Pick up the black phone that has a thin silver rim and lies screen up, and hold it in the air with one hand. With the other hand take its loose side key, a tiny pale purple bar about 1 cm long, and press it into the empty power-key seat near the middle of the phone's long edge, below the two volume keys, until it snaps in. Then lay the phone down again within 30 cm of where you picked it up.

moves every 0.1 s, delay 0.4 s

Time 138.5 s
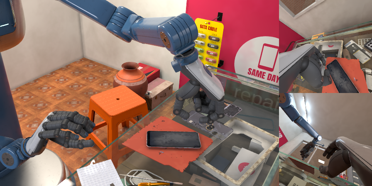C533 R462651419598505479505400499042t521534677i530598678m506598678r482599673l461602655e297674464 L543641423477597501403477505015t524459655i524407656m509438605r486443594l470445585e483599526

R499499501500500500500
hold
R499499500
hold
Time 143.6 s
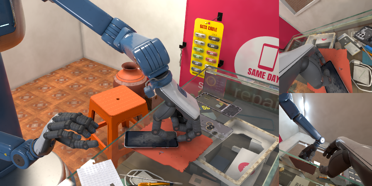C533 R464654422597500474500400500043t521534677i530598678m506599678r482599673l461602655e302674473 L525655420480598500402480502015t524459655i524407657m509438605r486443594l470445585e478612528

L480499501
R499499501 L489499501
Li500501500
hold
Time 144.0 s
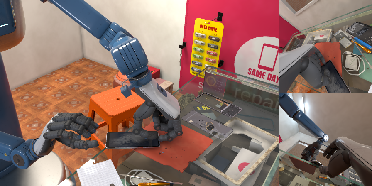C533 R464654422596500474500400500043t521534677i530598678m506599678r482599673l461602655e302674473 L511655420480598500402480502015t524459655i524407656m509438605r486443594l470445585e475617529

hold
R503500500500498500500t500504500i500496500m500496500r500497500l500497500 L501492500t500497500i500499500
R508501498500495500500t500507500i500492500m500493500r500493500l500493500 L503486500t500496500i500499500
R512502495500494500500t500510500i500494500m500490500r500490500l500490500 L506484497499503498500t500496500
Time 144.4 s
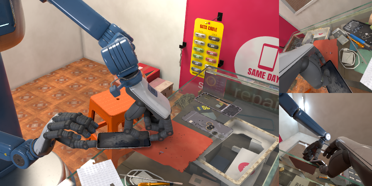C533 R464654422596500474500400500043t521534677i530598678m506599678r482599673l461602655e302674473 L506655420479598500402479502015t524459655i524407656m509438605r486443594l470445585e474618530

R515503494500494500500t500505500i500494500m500495500r500495500l500495500 L508488493499507495500t500497500
R513501494500496500500t500504500i500495500m500495500r500495500l500495500 L508493491498510493500t500498500
R508499495t500502499i500497499m500499499r500495500l500495500 L507499490498512492500t500498500
R503498498t501512497i500494498m500496499r500494500l500493500 L507502490497512492500t500498500
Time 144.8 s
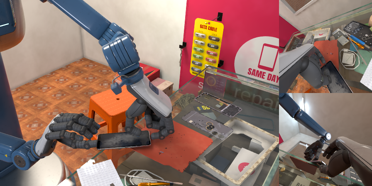C533 R466654422597500477500400500035t522538677i530594678m506595678r482596673l461599655e303674469 L507652420478598500402478502013t524457655i524407656m509438605r486443594l470445585e475616529

Rt500502500i500497500m500497500r500499500l500498500 L507501489497512491500t500498500
Rt499501501m500496501r500497500l500497500 L507502490497512491500t500503500i500501500
Rt499499502i500498501m500496501r500495500l500494500 L506502490497511492500t500499498i500505498m500500499r500500498l501500499
Rt500503500i500496500m500495500 L505503492497509494500t500501500i500501500m500500501r500500499l501500500
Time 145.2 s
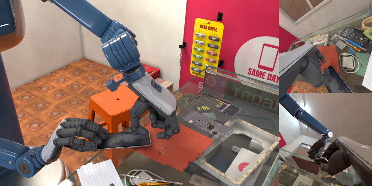C533 R471656420598499483499400500023t522544677i529588678m506589678r482589673l461592655e307674461 L511650417486599501402486514010t524454655i524407657m509438605r486443594l470445585e477614529

Rt500505500i500495500m500494500r500495500l501494500 L504502494497507495500t500497500i500504500m500500501r500499500
Rt500506500i500495500m500494500r500495500l501494500 Li500504501m500500501r500500501
Ri500495500m500495500r500494500
Rt500500499i500495500m500500499r500500499 L499499501i501505500
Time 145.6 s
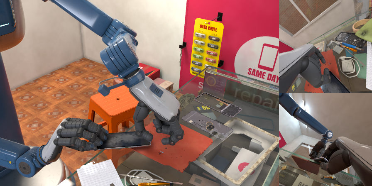C533 R472655420598500483500400500014t521548677i529584678m506584678r482583673l460585655e308674461 L515651411500600501406500534010t524454654i524408656m509438605r486443594l470445585e478613532

R500500500t500505498i500498499m500497498r500498499l500499500 Lt500497498i501505497m500500498r500500498l500500498e502497499
Rt501516495i500494497m500495497r500497499l500498500 Lt500501500i500501500m500499500r500500499l499500500
Rt502525492i499489495m500492497r501497499 Lt500501500i500502500l500500501
R499498501t503528489i499486494m501491496r501495498 Lt500502501i500499501m500500501r500500501
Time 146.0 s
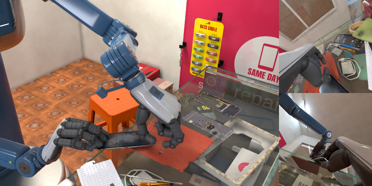C533 R472655420598500482500400500004t521553677i529578678m506578679r482578674l461577655e308674461 L517652410504600498408504540005t524451654i525412657m509439606r486443594l470445585e478614533

R498490501500499497500t503526490i499485494m501490496r501495498 Lt500498500i500502499r500499500l501500500
R497480501499499494500 Lt500500501i500500501r500500501
R495467498498500491500i499484494
R491460494498500490500t501525490m500492496 Lt500501500
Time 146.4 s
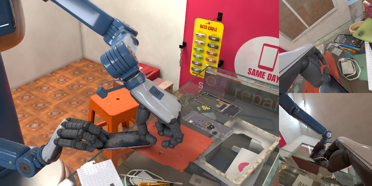C533 R472655419598500482500400500001t522555676i530578678m505578678r482578673l461575655e308674461 L517652410504600498408505539003t524451654i525415656m509438605r486443593l469445584e479613534

R483465481499500493500
R476474469499500496500i499481492 Li500500499
R473479462
R474481462
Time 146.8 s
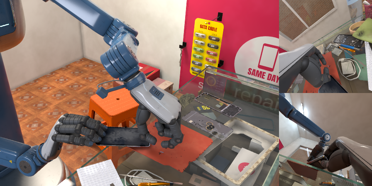C533 R471647419598492483492400501000t523557676i530579679m506577678r483576672l461575655e309674461 L517652410504600498408504539003t524451655i526415657m509438605r486443594l470445585e479613534

R479485471
R484489480
R492494491
hold
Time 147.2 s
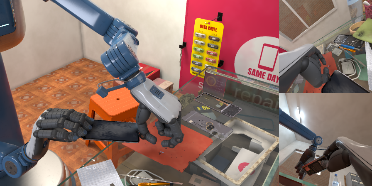C533 R462635407598487484487401502000t523557676i531580679m505577678r483576673l461575655e304674452 L517652410504600498408504539003t525451654i526415656m509438605r486443594l470445585e479613534

hold
Rt500524491
hold
L500501499
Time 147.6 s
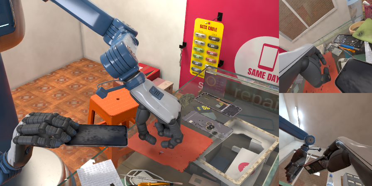C533 R455631397598486484486401503000t523557676i531580679m505577678r483576673l461575655e299672446 L517652410504600498408504539003t524451654i526415656m509438605r486443594l470445585e479613534

R499499500500500499500 L501503498
L502507497
R499498501 L503508497
L502507497
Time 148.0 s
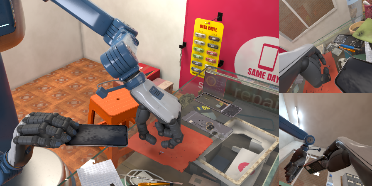C533 R456631397598485483486401503000t523557676i531579678m505577678r483576673l461575655e299673446 L517652410504600498408504539003t524451654i526415656m509438605r486443594l470445585e479613534

L501505498
Rt499524491i498481492 L500503500
L499502501
L499501501
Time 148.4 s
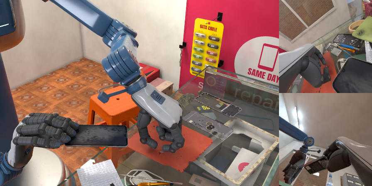C533 R456631397597485483485401502000t523557676i531579678m505577678r483576673l461575655e299673446 L518655408504600498408504540003t524451654i526415656m509438605r486443594l470445585e478614532

L499501501
hold
hold
hold
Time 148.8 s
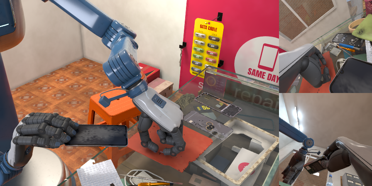C533 R456631397597485483485401502000t523557676i530579678m505577678r483576673l461575655e299673446 L519657407504600498408504539003t524451654i526415656m509438605r486443594l470445585e478615532

L500499501
L501499501
hold
L500500501
Rt498523491i498480492 L499500501t500500501
hold
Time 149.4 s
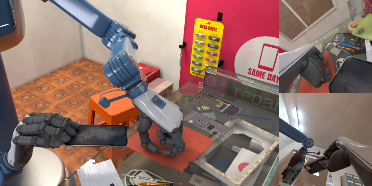C533 R455631397597485483485401502000t523557676i530579678m505577678r483576673l461575655e299673446 L519658407504600498408504539003t524451654i526415656m509438605r486443594l470445585e477615532

hold
Lt500497500i500503500
Lt500496500i500504500
Lt500496500i500505500
Lt500497500i500505500
Lt500497500
Lt500497500i501505500
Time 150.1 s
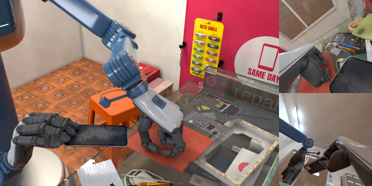C533 R455631397597485483485401502000t522557676i530579678m505577678r483576673l461575655e299673446 L519658407504600498408504539002t524450654i526416656m509438605r486443594l470445585e477615532

Lt500500499i500501499r500500499
Lt501498498i501503498m500500496r500499496l500499497
Lm500501495r500500496l501500496
Lt500497499i500504499m500500495r500500496l501499496
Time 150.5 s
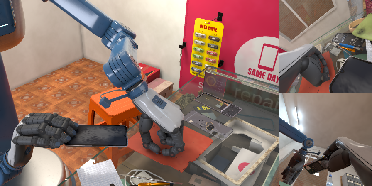C533 R456631397597485483485401502000t522557676i530579678m505577678r483576673l461575655e299673446 L519658407504600498408505539000t524447655i526420657m509439605r486443594l470445585e477615532

Lm500500495r500500496l501499496
Lm500500495r500500496
Lm500500496r500499496l500499497
Lt501496498m500500496r500499496l500499497
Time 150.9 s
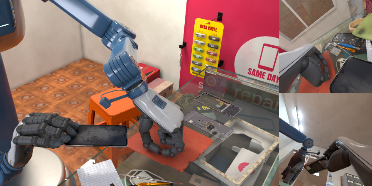C533 R456631397597485483485401502000t522557676i530579678m505577678r483576673l461575655e299673446 L519658407504600498408505539000t525447654i526421656m509438603r486443592l470444583e477615532

hold
Lm500499497r499499497l500499498
hold
L499499501m500498499r499498498
